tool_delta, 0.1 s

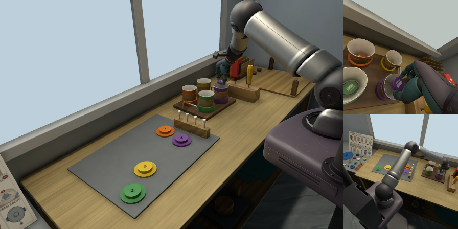R 234 507 1242, 0 100 -1, -34 1 94, 24, tips 15 19 124, 15 71 125, 7 45 63, -10 43 56, -22 42 51. Base. Camera 645, -3 49 87, 100 5 0

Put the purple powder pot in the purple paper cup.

R500501500499500500484t501509498i501492499r500500500l500500500 B500500500
